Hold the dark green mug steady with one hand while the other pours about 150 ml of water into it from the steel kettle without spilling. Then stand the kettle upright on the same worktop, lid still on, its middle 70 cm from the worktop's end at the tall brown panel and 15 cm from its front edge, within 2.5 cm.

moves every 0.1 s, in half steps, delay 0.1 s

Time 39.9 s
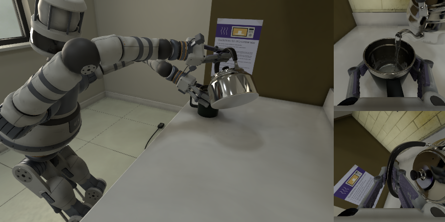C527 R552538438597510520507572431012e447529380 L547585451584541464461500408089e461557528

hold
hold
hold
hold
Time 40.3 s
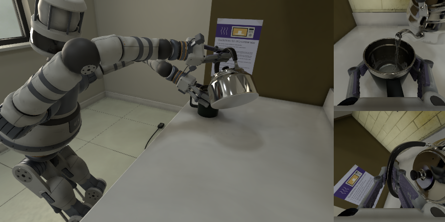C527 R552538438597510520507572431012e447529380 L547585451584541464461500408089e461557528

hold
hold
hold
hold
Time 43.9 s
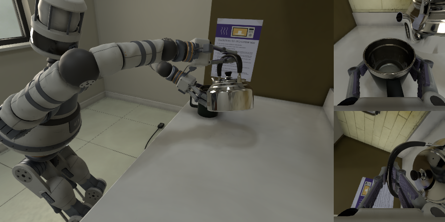C527 R555537428596513525498593462012e449533369 L546585451584541464461500408089e461557528

hold
hold
hold
hold
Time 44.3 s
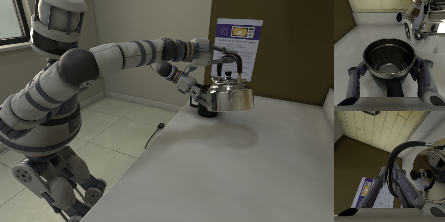C527 R555537428596513525498593462012e449533369 L546585451584541464461500408089e461557528

hold
hold
hold
hold
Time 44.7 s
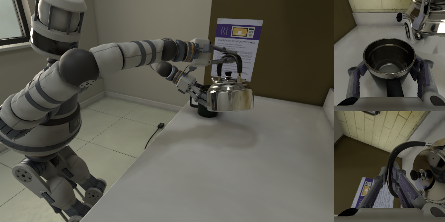C527 R555537428596513525498593462012e449533369 L546585451584541464461500408089e461557528

hold
hold
hold
hold
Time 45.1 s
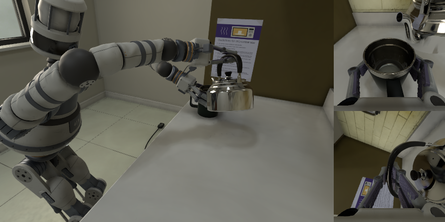C527 R555537428596513525498593462012e449533369 L546585451584541464461500408089e461557528

hold
hold
hold
hold
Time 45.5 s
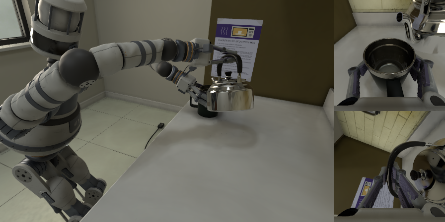C527 R555537428596513525498593462012e449533369 L546585451584541464461500408089e461557528

hold
hold
hold
hold
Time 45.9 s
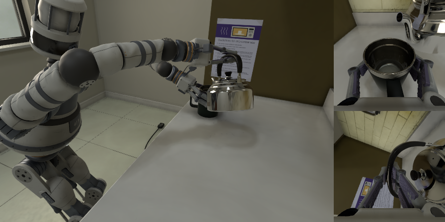C527 R555537428596513525498593462012e449533369 L546585451584541464461500408089e461557528

hold
hold
hold
hold
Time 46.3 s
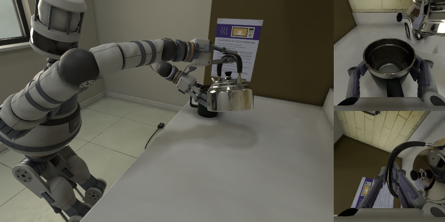C527 R555537428596513525498593462012e449533369 L546585451584541464461500408089e461557528

hold
hold
hold
hold
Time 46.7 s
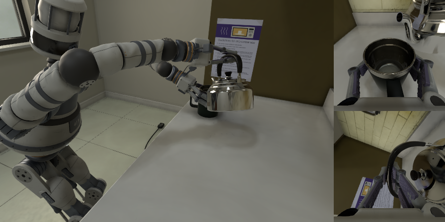C527 R555537428596513525498593462012e449533369 L546585451584541464461500408089e461557528

hold
hold
hold
hold
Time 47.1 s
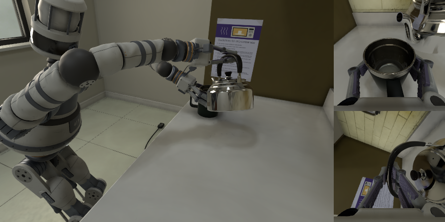C527 R555537428596513525498593462012e449533369 L546585451584541464461500408089e461557528

hold
hold
hold
hold
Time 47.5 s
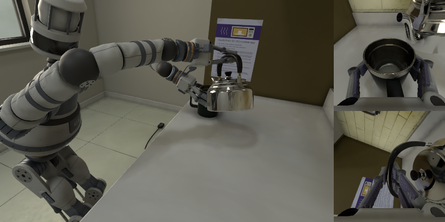C527 R555537428596513525498593462012e449533369 L546585451584541464461500408089e461557528

hold
hold
hold
hold
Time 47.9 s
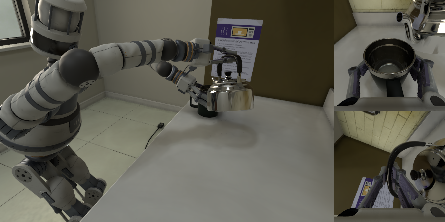C527 R555537428596513525498593462012e449533369 L546585451584541464461500408089e461557528

hold
hold
hold
hold
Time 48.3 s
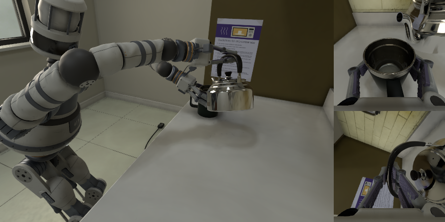C527 R555537428596513525498593462012e449533369 L546585451584541464461500408089e461557528

hold
hold
hold
hold
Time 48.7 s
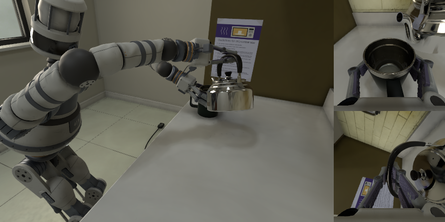C527 R555537428596513525498593462012e449533369 L546585451584541464461500408089e461557528

hold
hold
hold
hold
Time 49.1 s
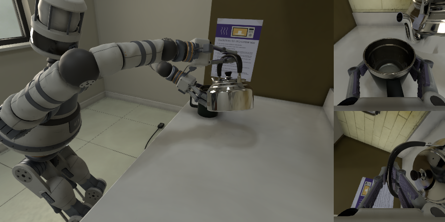C527 R555537428596513525498593462012e449533369 L546585451584541464461500408089e461557528

hold
R501498492502500502500
R503498481509500503500
R510502464517500505500
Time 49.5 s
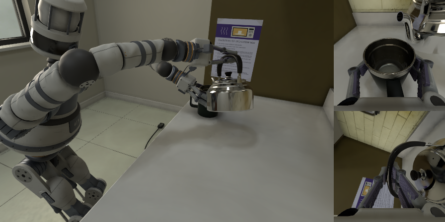C527 R555538427596513525497594465012e449534368 L546585451584541464461500408089e461557528

R513504449526502508500
R515506436530502509500
R512508431530502509500 L498498500
R500512429525502506500 L498494500
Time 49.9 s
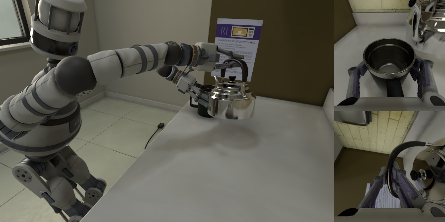C527 R558539415595513527491598485012e449537360 L546585451584541464461500408089e461557528

R482512432519506505500 L500490500500498500500
R461516430511508502500 L500484502500490500500
R447518430504510499500 L502478502500482500500
R439520429502510498500 L507482503500474500500
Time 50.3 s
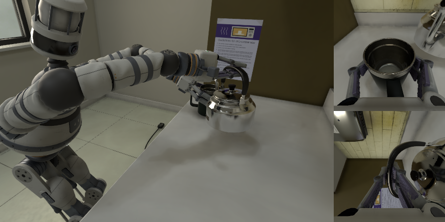C527 R552543402596512524489599494012e444540346 L547583452586541469466500406089e461555527

R437518432502510500500 L509488505500466498500
R438518434500510500500 L509492507500462498500
R438518434500512500500e453524437 L509494507500462500500
R438516434500510498500e451530439 L509494507500462500500
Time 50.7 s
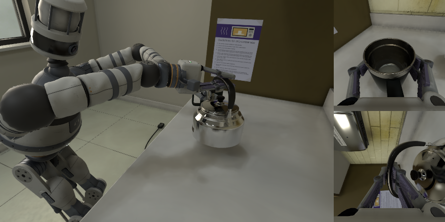C527 R540547388598511517489599495012e435544332 L549582453591541490490500401089e465553518

R440514433502508498500e445528442 L509496507500460500500
R442510435500508498500 L509498505500460500500
R442508437500508500500 L509498505500460498500
R442510437500508500500 L509502505500460498500
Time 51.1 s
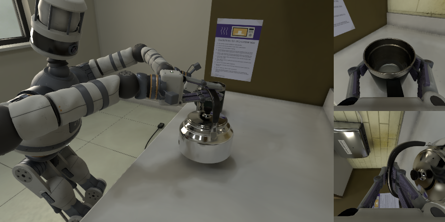C527 R529550375599510511490599496012e423549322 L552582454590541515517500401089e469552505

R442510437500506498500 L509504507500462500500
R442508437500506498500 L509504507500464500500
R445510442500506500500 L507506505500466500500
R458516455500506500500 L503508504500474498500
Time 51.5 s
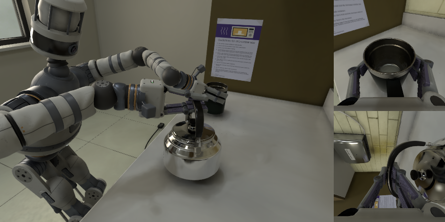C527 R518553363599510507491600497012e411556314 L554583455583541538541500409089e471554491

R470522467 L500510502500484500500
R483528483 L500510502500492500500
R491526495 L500506500
R498518500
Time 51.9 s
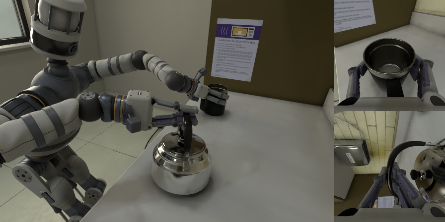C527 R514558358599509505491600497012e405561312 L554585455580541544548500413089e471556486

R498508502
hold
hold
R500504502
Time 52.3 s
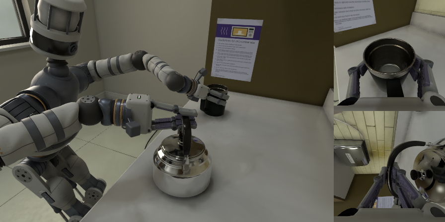C527 R514559358599509505491600498012e405562312 L554585455580541544548500412089e471556486

hold
hold
R500506502504500501524 L500500502500500500531
hold
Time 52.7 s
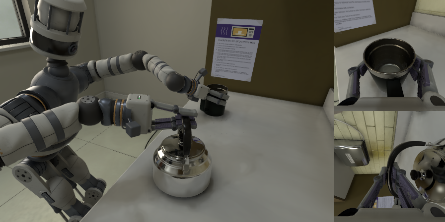C527 R514559358599509505491600499012e405562312 L554585455580541544548500412089e471556486

hold
R501500504 L500500500
hold
R500498500
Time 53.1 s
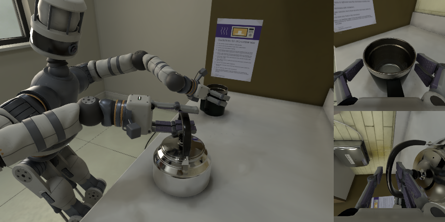C527 R514560359599509506491600500036e406562312 L554585456580541544548500412120e471556486

hold
hold
R496500499 L498498498
R490498500 L493496497
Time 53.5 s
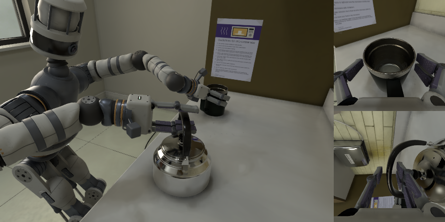C527 R514560358599509506491600500036e405562312 L554585455580541544548500412120e471556486

R480498499 L484492493
R467496500 L478486488
R453494498 L469480483
R443490498 L460474479
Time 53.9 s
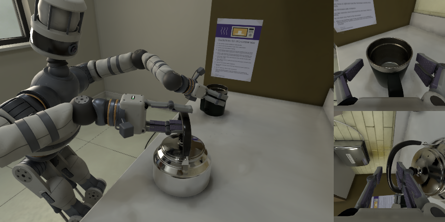C527 R508559358599509506491600500036e401564310 L550583453580541544548500412120e470554487

R438488496 L453470476
R438484496 L450464472
R445484497 L448462470
R459488497 L450460472
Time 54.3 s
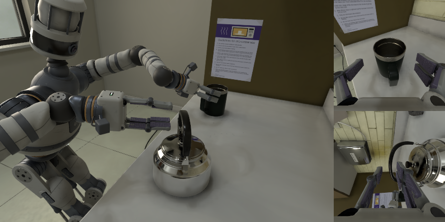C527 R496556357599509505491600500036e392570309 L540576448580540544548500412120e469549485

R478494500 L459468477
R492496499 L473476484
L486488490
hold
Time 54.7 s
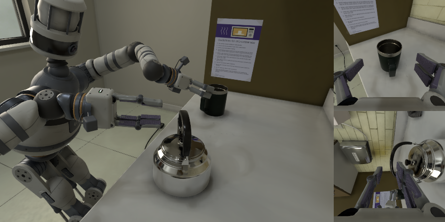C527 R493555357599509505491600500036e390572309 L534571445580541544548500412120e467546484

hold
L500500500
hold
hold
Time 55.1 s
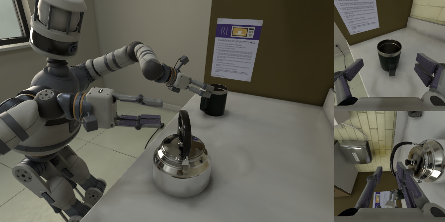C527 R493555357599509506491600500036e390572309 L534571445580541544548500412120e467546483

hold
hold
hold
hold
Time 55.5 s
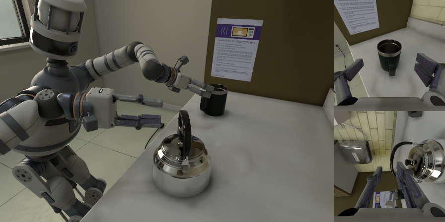C527 R493555357599509506491600500036e390572309 L534571445580541544548500412120e467546483

hold
hold
hold
hold
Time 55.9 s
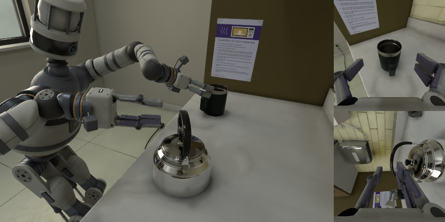C527 R493555357599509506491600500036e390572309 L534571445580541544548500412120e467546483

hold
hold
hold
hold
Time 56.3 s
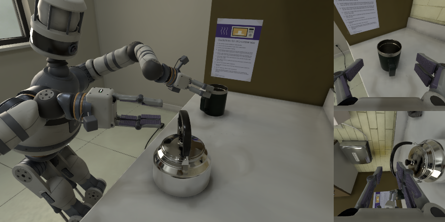C527 R493555357599509506491600500036e390572309 L534571445580541544548500412120e467546483

hold
hold
hold
hold
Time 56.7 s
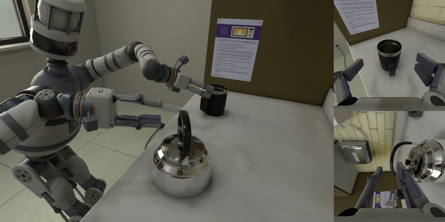C527 R493555357599509506491600500036e390572309 L534571445580541544548500412120e467546483

done
